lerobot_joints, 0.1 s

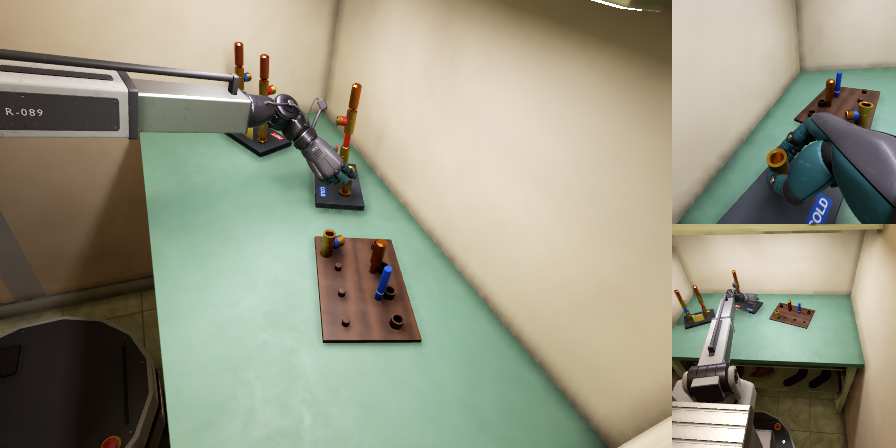R joints -11 80 201 -52 -54 137, 863 27 80, 71 8 -70, 5 -100 -6, 18, tips 19 28 122, 26 59 122, 7 62 122, -8 28 64, -17 31 56. Torso joints 634. Base. Camera 422 -683 605, 40 66 -64, 90 -41 15
{"j1.pos": -10.5, "j2.pos": 79.9, "j3.pos": 201.1, "j4.pos": -51.8, "j5.pos": -54.4, "j6.pos": 136.6, "grip.pos": 19, "thumb_x.pos": 18.6, "thumb_y.pos": 27.6, "thumb_z.pos": 122.0, "index_x.pos": 25.6, "index_y.pos": 59.3, "index_z.pos": 122.2, "middle_x.pos": 7.3, "middle_y.pos": 62.0, "middle_z.pos": 122.2, "ring_x.pos": -7.7, "ring_y.pos": 28.5, "ring_z.pos": 64.1, "little_x.pos": -16.8, "little_y.pos": 31.0, "little_z.pos": 56.5, "t1.pos": 634.4, "forward.pos": 0.0, "left.pos": 0.0, "turn_left.pos": 0.0}

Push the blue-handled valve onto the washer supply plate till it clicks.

{"j1.pos": -10.6, "j2.pos": 80.0, "j3.pos": 203.4, "j4.pos": -51.1, "j5.pos": -55.1, "j6.pos": 136.3, "grip.pos": 3, "thumb_x.pos": 18.5, "thumb_y.pos": 53.6, "thumb_z.pos": 112.0, "index_x.pos": 21.6, "index_y.pos": 47.7, "index_z.pos": 118.7, "middle_x.pos": 5.3, "middle_y.pos": 49.4, "middle_z.pos": 117.7, "ring_x.pos": -7.9, "ring_y.pos": 28.6, "ring_z.pos": 63.6, "little_x.pos": -16.5, "little_y.pos": 30.6, "little_z.pos": 57.9, "t1.pos": 633.1, "forward.pos": 0.1, "left.pos": 0.1, "turn_left.pos": 0.0}
